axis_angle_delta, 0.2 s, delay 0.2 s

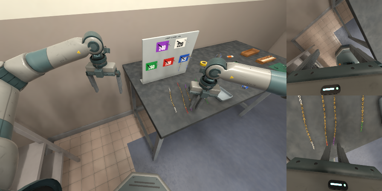R 534 -267 882, 0 0 -100, -16 -99 0, 24. L 557 230 963, 0 0 -100, 0 -100 0, 128. Base. Camera 135 5 1385, 68 4 -73, 6 -100 0

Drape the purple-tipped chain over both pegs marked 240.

right position: 0.0 -0.1 -1.0
base: 0.0 0.0 0.0
